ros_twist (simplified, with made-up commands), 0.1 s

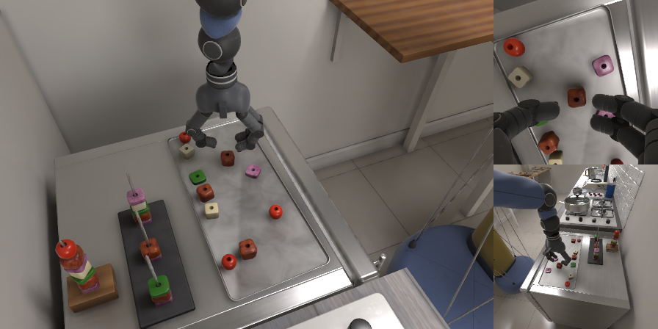R 825 -260 912, 0 0 -100, -96 28 0, 40, tips 0 -32 159, 15 30 160, -15 31 161. Camera 971 362 1548, -20 -64 -74, -95 31 -1

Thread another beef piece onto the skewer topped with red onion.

twist: {linear: {x: -0.009, y: -0.001, z: -0.114}, angular: {x: 0.00, y: 0.00, z: 0.00}}
gripper: {position: 0.041}
thumb: {thumb_x: 0.000, thumb_y: 0.000, thumb_z: 0.000}
index: {index_x: 0.000, index_y: 0.000, index_z: 0.000}
middle: {middle_x: 0.000, middle_y: 0.000, middle_z: 0.000}
